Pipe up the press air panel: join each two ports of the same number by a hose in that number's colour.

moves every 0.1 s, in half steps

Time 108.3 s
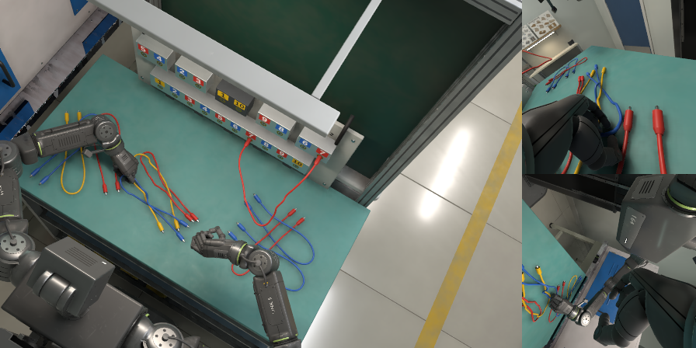C567 R514862347462540583409500458014t514521590i514558592m505537562r492534556l482532550e565848250 L450924407490598486419500559005t514474591i515448592m505464563r492467556l482467550e376865391

Lt501499500i501505500
Lt500498500i500505500
Lt500497500i500505500
Lt500496500i500505500
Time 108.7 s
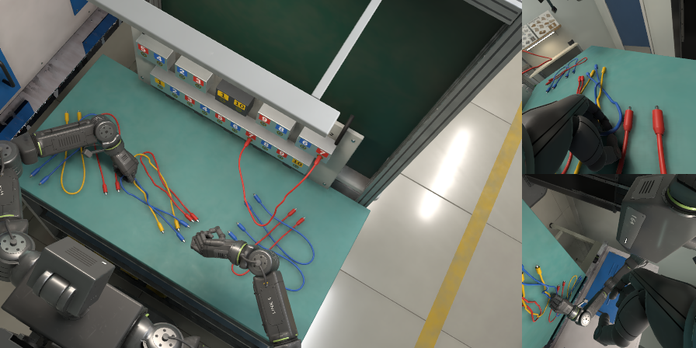C567 R514862347462540583409500458014t514521590i514558592m505537562r492534556l482532550e565848250 L450924407490598486419500559000t514472591i516454592m505464563r492467556l482467550e376865391

Lt500496500i501505499
Lt500495499i501505498
Lt500495499i501505498
Lt500498498i500503498
Lt501492495i502509494m500500498r500499498l500500499
Lt502486491i503514490m500500497r500500497l500500498
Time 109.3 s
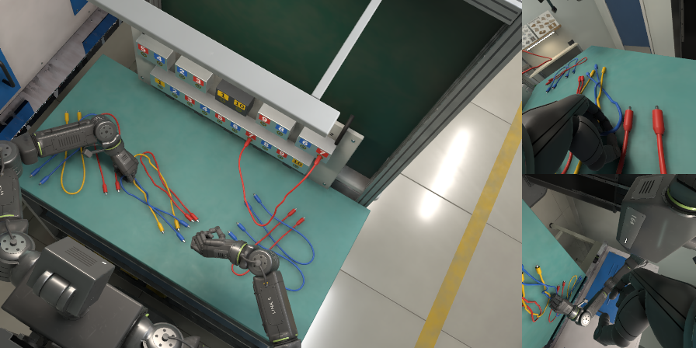C567 R514862347462540583409500458014t514521590i514558592m505537562r492534556l482532550e565848250 L450924407490598486419500559000t514471591i516456592m505464562r492466555l482467550e376865391

Lt502483490i503515489
Lm500500497r500500498l501500498
Lm500500497r500500498l501500498
Lt502484491r500500498
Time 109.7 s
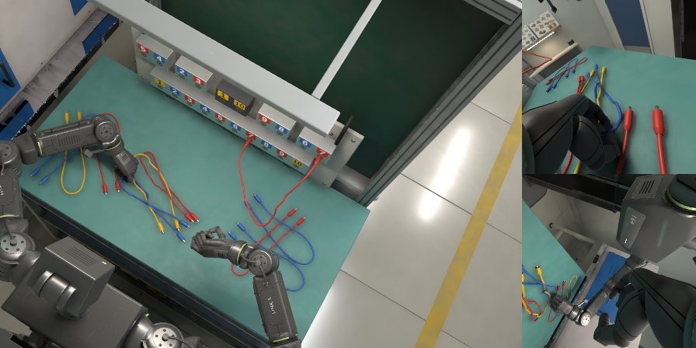C567 R514862347462540583409500458014t514521590i514558592m505537562r492534556l482532550e565848250 L450924407490598486419500559000t515470590i516456592m505463558r492466552l483467547e376865391

Lm500500497r500500498l500500498
Lr500500498l500500498
Lm500500497r500500498
Lr500500498l500500498
Lm500500498r500499498l500499498
L498492499m500499498
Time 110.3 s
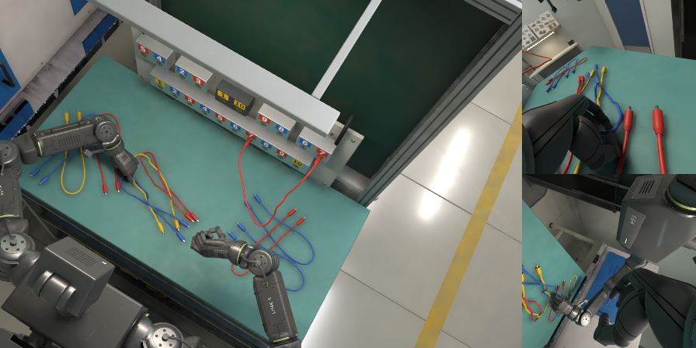C567 R514862347462540583409500458014t514521590i514558592m505537562r492534556l482532550e565848250 L450924407490598486419500559000t515470590i516456592m505463554r492466548l482466544e376865391

L498474499
L500448500500498497500r499499499l500499499e490472505
L503420503498496493500e486458507
L506398505496494486500e481454505
